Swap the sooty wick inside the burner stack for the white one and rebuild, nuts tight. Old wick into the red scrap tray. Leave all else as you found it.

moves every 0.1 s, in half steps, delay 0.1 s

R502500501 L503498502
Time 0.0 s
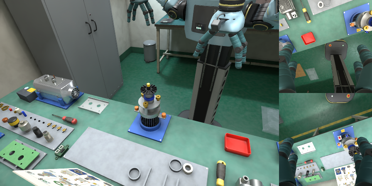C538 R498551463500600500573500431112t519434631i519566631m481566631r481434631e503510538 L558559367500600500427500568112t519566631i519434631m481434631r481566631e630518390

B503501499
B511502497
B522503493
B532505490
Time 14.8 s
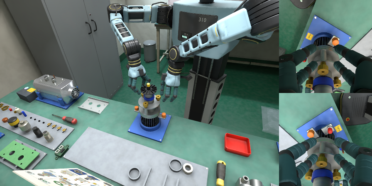C538 R494625418512598482582500557031t519476631i519524631m481524631r481476631e464548497 L523625399479598498509499400032t519524631i519476631m481476631r481524631e578527355

R468502431r500509499 L453500566m500506500r500501500e432508542
R438502471m500501501r500511499 L515502575m500509499e459492532
R440498524r500504499 L565498551m500504500e500482507
R487496564r500501500 L573496489m500501500r500499500e547484474
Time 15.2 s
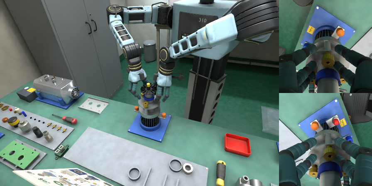C538 R492625409513598484582499557031t519476631i519524631m481528631r481475631e465549489 L516625404480598498509499400032t519524631i519476631m481475631r481525631e571529359

R538498570m500488498r500499500 L549498438r500491499e575504449
R566500529m500491498 L487500426e551526455
R565500475m500497499 L441502450r500498500
R515500437 L435502513
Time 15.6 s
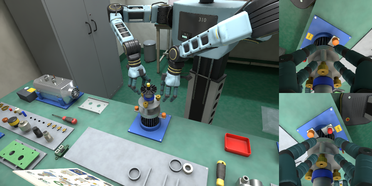C538 R494625419512598482582500557031t519476631i519524631m481524631r481476631e464548497 L523625399479598498509500400032t519524631i519476631m481476631r481524631e579529353

R469502429m500501500r500508499 L455500566
R438500471r500511498 L516500576m500509498
R440498524r500504499 L564498553m500503499
R488496565m500496500r500501500 L573498489e551484471
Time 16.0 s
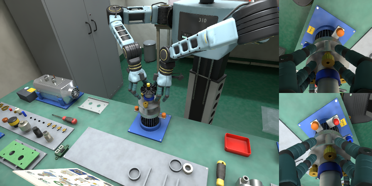C538 R492625409513598484582499557031t519476631i519524631m481528631r481475631e464549489 L516625404480598497509499400032t519524631i519476631m481475631r481525631e571532357

R537498572m500487499 L549498438r500491498e572492458
R566498529 L488500424r500495499e543502474
R562500476m500497499 L441500450r500499500
R514500439 L434500515
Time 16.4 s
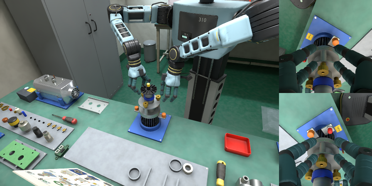C538 R494625418512598482582500557031t519476631i519524631m481524631r481476631e464549497 L524625399479598497509499400032t519524631i519476631m481476631r481524631e579530353

R469502429m500501500 L453500566
R439500470r500511498e500502496 L515502575m500509499
R442498525r500504499e497496537 L565498551m500503500
R488498565r500501500e496494560 L573496489e549482475
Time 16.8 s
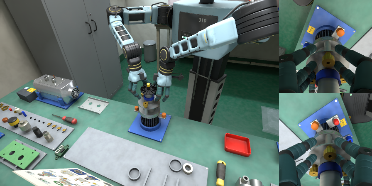C538 R492625409513598484582499557031t519476631i519524631m481528632r481475631e464550489 L516625404480598497509499400032t519524631i519476631m481475631r481525632e571532357

R537498572m500487498 L549498438r500491498e571490460
R566500529 L487500426e545500470
R562500476m500497499r500499500 L442502448r500498500e495512497
R515500437m500500501 L434502515e448512526
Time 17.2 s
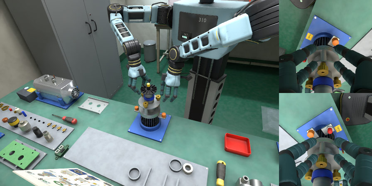C538 R494625419512598482582500557031t519476631i519524631m481524631r481476631e464548497 L524625399479598497509499400032t519524631i519476631m481476631r481524631e579530353

R469502429r500508499 L453500566e432504542
R439500470r500511499 L515500575m500509499e457496531
R440498524r500504500 L565498551m500503499e500484507
R488496565m500496499r500501500 L574496487e550484473
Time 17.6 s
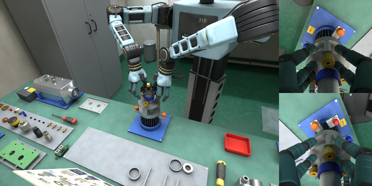C538 R492626409513598484582499558031t519476631i519524631m481528632r481475631e465549489 L516625404480598498509499400032t519524631i519476631m481475631r481525632e571531358

R537498572m500487497r500499500 L549498438r500491498e573490457
R566498529 L487498426m500499500e545504470
R565500479m500497499 L445502448r500498499e499514495
R524500463m500500501 L451502493e473508510
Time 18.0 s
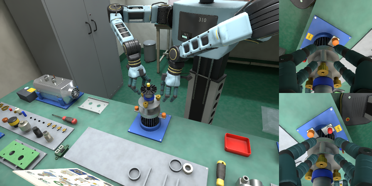C538 R492625418512598482582500557031t519476631i519524631m481525631r481476631e464548497 L524625401479598497509499400032t519524631i519476631m481477631r481525631e579529354

R488502468m500501501r500508499 L479500525m500506500e467502518
R474500485r500513498 L504500532m500511499r500501500e478498515
R481498496 Lm500510499e488496509
Rr500502500 Lm500504499
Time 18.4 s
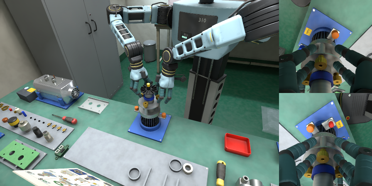C538 R494625413512598483582499557031t519476631i519524631m481524631r481475631e464548492 L518625400480598498509500400032t519524631i519476631m481474631r481524631e575530356

Lm500499500
Lm500498500
Rr500499500
hold
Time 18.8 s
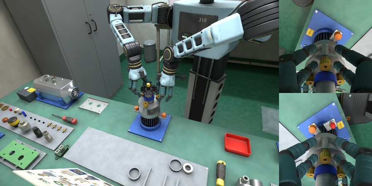C538 R493625413512598483582500557031t519476631i519524631m481524631r481477631e464549492 L519625401479598497509499400032t519524631i519476631m481477631r481524631e574530356

L503500502
R504498500
hold
hold
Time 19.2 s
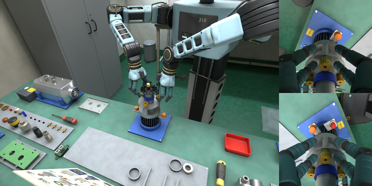C538 R493625413512598483582500557031t519476631i519524631m481524631r481476631e464549492 L519625401480598498509499400032t519524631i519476631m481476631r481524631e574530356

hold
R473500503 L525500526
R455500511 L543500541
R486498533 L547498502
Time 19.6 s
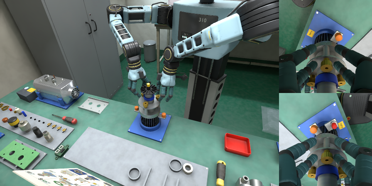C538 R491625413512598483582500558031t519476631i519524631m481525631r481476631e464549492 L520625403480598498509499400032t519524631i519476631m481476631r481524631e574530356

R534498545 L528498447e556508463
R568498518 L481498429e541526464
R566500473 L442500453
R516500440 L435500518
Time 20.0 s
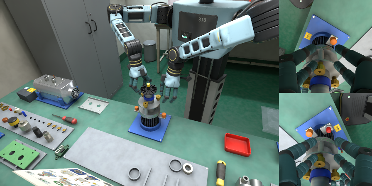C538 R495625418512598483582500557031t519476631i519524631m481524631r481473631e464549497 L522625398480598498509500400032t519524631i519476631m481474631r481524631e579530353

R468502431r500509499 L452500567
R436500470r500511499 L512500576m500510499
R440498524r500504499 L564500550m500504500
R489498563r500501500 L574498487m500501500r500498500e550486473
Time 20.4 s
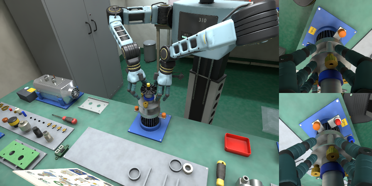C538 R491625409513598484582499558031t519476631i519524631m481532632r481476631e464549489 L517625405480598497509499400032t519524631i519476631m481476631r481530632e571533357

R537498572m500488498 L550498436r500491499e573490461
R566500529m500490498r500499500 L487498426e544500475
R562500476m500497499 L441500450r500498500e497510498
R513500436 L434502515e447510528
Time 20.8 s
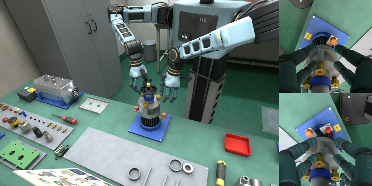C538 R495625418512598483582500557031t519476631i519524631m481523631r481472631e464550497 L523625398480598498509500400032t519524631i519476631m481475631r481524631e580531352

R469500429m500501500r500509499 L453500566
R438500471r500511498 L514502577m500509499
R442498525r500504499 L564498553m500503499
R488496565r500501500e496492560 L573498489m500501500
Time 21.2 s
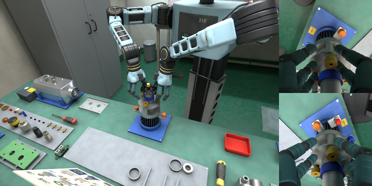C538 R491625409513598484582499558031t519476631i519524631m481532632r481477631e464550489 L517625405480598497509499400032t519524631i519476631m481476631r481530632e571532357

R535498571m500488499r500499501 L550498436r500491498
R566500529m500491499 L488498424r500495499e544502472
R562500476m500497499 L441500450e493508500
R514500439m500499500 L434502515e447508528
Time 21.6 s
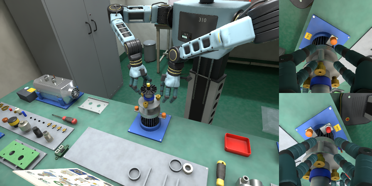C538 R495625418512598482582501557031t519476631i519524631m481524631r481472632e464549497 L522625398480598498509500400032t519524631i519476631m481475631r481524631e580531352

R468502431m500501500r500509498 L453500566e429504544
R438500471r500511498 L514502577m500509499e457494531
R440498524r500504499 L564498553m500504499e500488504
R488496565r500501500 L573498489m500501500r500499500e551484471
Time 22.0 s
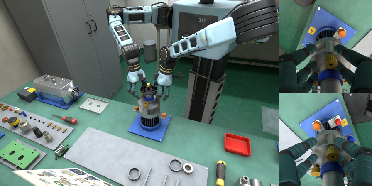C538 R491625409513598484582499558031t519476631i519524631m481532632r481477631e464549489 L517625405480598497509499400032t519524631i519476631m481476631r481529632e571532357

R537498572m500487498r500499500 L550498436r500491499e572494458
R566500529 L487500426e545504470
R562500476m500497499 L441500450r500498500e495514497
R514500439m500500501 L434500515e447512528
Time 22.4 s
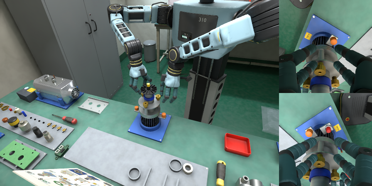C538 R495625418512598482582501557031t519476631i519524631m481523630r481472631e464549497 L522625398480598498509500400032t519524631i519476631m481475632r481524631e579530353

R468500431r500509499 L453500566m500506499e432502542
R438500471r500511499 L516502576m500509498e456494533
R442498525r500504500 L565498551m500503499e500484507
R488498565m500496499r500501500 L574498487e551484471
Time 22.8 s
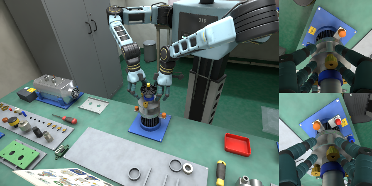C538 R491625409513598483582499558031t519476631i519524631m481532633r481477631e464549489 L517625405480598497509499400032t519524631i519476631m481476631r481529632e571531358

R537498572m500487498r500499500 L549498438r500491498e573492457
R566500529m500490498 L487498426e546504468
R562500476m500497499 L441500450r500499499e495514497
R514502439m500501500 L434502515e448512526
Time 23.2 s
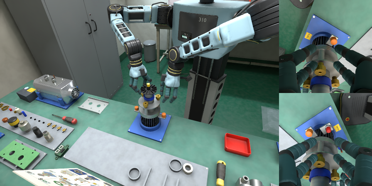C538 R494625418512598482582500557031t519476631i519524631m481524631r481476631e464549497 L524625399479598498509499400032t519524631i519476631m481476631r481524631e579529353

R468500431m500501500 L453502566e430508543
R438500471r500511498 L514502577m500509499e456494533
R442498525r500504499 L564498553m500503500e501482505
R488498565r500501500 L574496487r500499500e550484473
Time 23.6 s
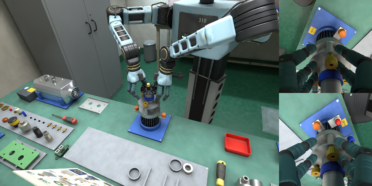C538 R491625409513598484582499558031t519476631i519524631m481532632r481476631e464549489 L517625405480598497509499400032t519524631i519476631m481476631r481530632e571531358

R537498572m500488499 L550498436r500490499e578504448
R566500529m500490499 L487500426r500494500e550528457
R565500479m500497499 L445502448r500498500
R523500460 L451502493
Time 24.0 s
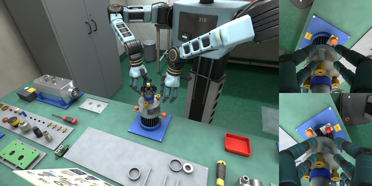C538 R494625418512598482582500557031t519476631i519524631m481524631r481476631e464549497 L523625399479598498509499400032t519524631i519476631m481476631r481524631e579530353

R488500468m500501500r500509499 L479500525
R474500485r500513498 L504500532m500511499
Rr500507499 Lm500510498
Rr500502500 Lm500504499
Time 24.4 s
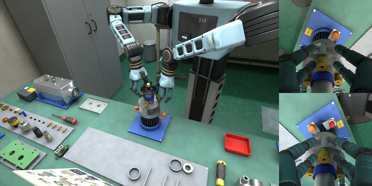C538 R494625413512598483582499557031t519476631i519524631m481524631r481476631e464549492 L518625400480598498509500400032t519524631i519476631m481475631r481524631e575533354

Rr500499500 Lm500499500
hold
hold
hold
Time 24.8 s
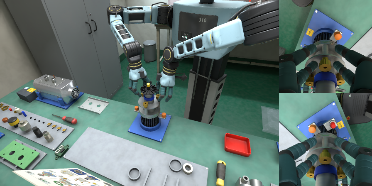C538 R493625413512598483582500557031t519476631i519524631m481524631r481477631e464550492 L519625401479598497509499400032t519524631i519476631m481476631r481524631e575533354

R475498504 L525500528
R455498511 L545500542
R486498533 L547498502
R534500545 L528498447e554494471
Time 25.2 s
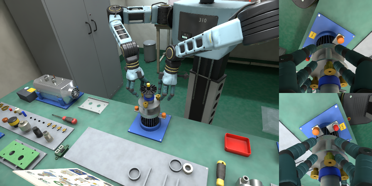C538 R489625414512598483582500558031t519476631i519524631m481526631r481476631e464550494 L523625405479598497509499400032t519524631i519476631m481476631r481524631e574532355

R568500518 L481498429e535502479
R566500473 L442500453e493508500
R514498439 L435500518e447510528
R468500431 L452500567m500506499e429504544
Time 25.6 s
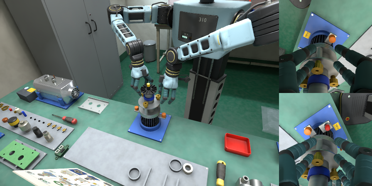C538 R496625416512598483582500557031t519476631i519524631m481524631r481466632e464549495 L520625397480598498509500400032t519524631i519476631m481467632r481524631e579532352

R436500470r500511499 L512500576m500510499e454496532
R440498524r500504500 L563500552m500504499e500486504
R489496563r500501500 L573498489m500501500e551484471
R537498572m500488498 L549498438r500491499e572494458
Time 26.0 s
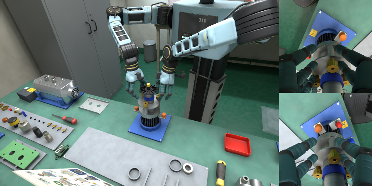C538 R489625412513598483582499558031t519476631i519524631m481534632r481477631e464550491 L521625406480598497509499400032t519524631i519476631m481477631r481530632e572532357

R566500529m500490498 L487498426e545504470
R562500476m500497500 L441500450r500499500e494512499
R513500436 L434502515e448510526
R469500429r500508499 L454502561e433504540
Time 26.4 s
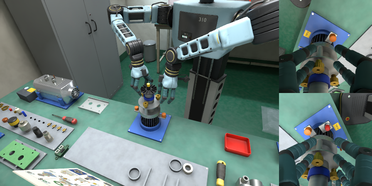C538 R496625416512598482582500557031t519476631i519524631m481523631r481467632e464550495 L519625398480598498509500400032t519524631i519476631m481468632r481524631e579532352

R439500470m500501500r500510498 L495500550m500507499
R442498525r500504499 L524498514500500500500
R487496564r500501500 L527492490502500488500m500501500
R534498570m500489498 L514490487503500474500
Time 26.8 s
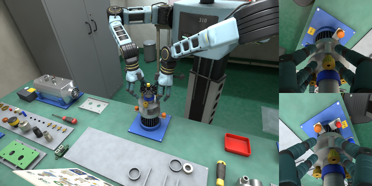C538 R489625412513598483582499557031t519476631i519524631m481533632r481477631e464550491 L518625403480598498509500400032t519524631i519476631m481476631r481524631e572532357

R565500528m500492499 L501492494503500474500
R563500478m500497499
R516500440m500500501
R472498431m500501500e506500446 L506498497
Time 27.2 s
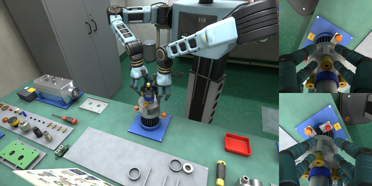C538 R496625416512598482582500557031t519476631i519524631m481523631r481469632e464550495 L518624402492600499509500400032t519524631i519476631m481476631r481524631e572533356

R443498470r500508499
R440498524r500503499
R485500563r500501500
R531500571m500490499
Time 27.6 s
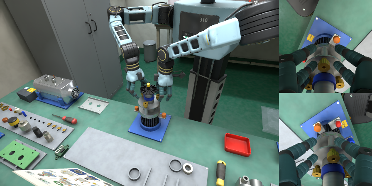C538 R490625411512598483582499558031t519476631i519524631m481533632r481477631e464550491 L519624401492600499509500400032t519524631i519476631m481476631r481524631e572533356

R564500530r500499500
R565498479m500497500
R519498439
R472498431m500501500r500506499
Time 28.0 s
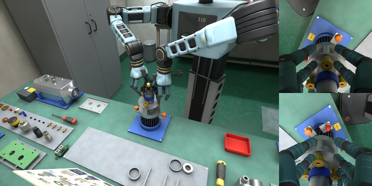C538 R496625416512598482582500557031t519476631i519524631m481523631r481468632e464550495 L518624402493600499509500400032t519524631i519476631m481476631r481524631e572533356

R441498471r500509499e500502496
R439498525r500503500e497500537
R485498563e496496560
R533500572m500491498e498494547
